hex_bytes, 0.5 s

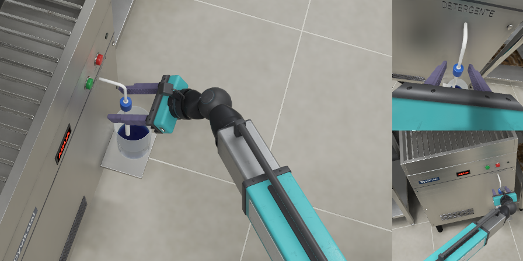R -82 1417 668, -79 56 24, 29 0 96, 67. Camera 1935, 7 92 39, 100 -7 0

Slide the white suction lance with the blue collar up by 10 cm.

7FB80A3E3800800800790
